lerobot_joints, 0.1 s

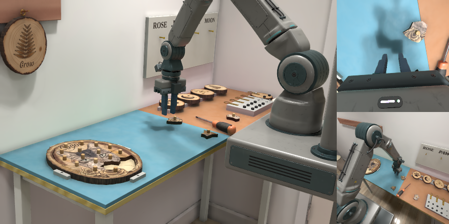R joints 5 41 -6 108 9 32 2, 545 -83 851, 0 1 -100, -32 -95 -1, 28. Torso joints 543. Base. Camera -277 1208 1331, 51 -80 -30, -83 -55 6
{"j1.pos": 4.9, "j2.pos": 41.5, "j3.pos": -6.3, "j4.pos": 107.6, "j5.pos": 8.7, "j6.pos": 31.6, "j7.pos": 1.7, "grip.pos": 25, "t1.pos": 543.4, "forward.pos": 0.0, "left.pos": 0.0, "turn_left.pos": 0.0}

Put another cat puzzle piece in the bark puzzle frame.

{"j1.pos": 9.7, "j2.pos": 45.0, "j3.pos": -7.5, "j4.pos": 101.9, "j5.pos": 10.2, "j6.pos": 33.8, "j7.pos": 1.8, "grip.pos": 25, "t1.pos": 543.4, "forward.pos": -0.1, "left.pos": 0.0, "turn_left.pos": 0.0}
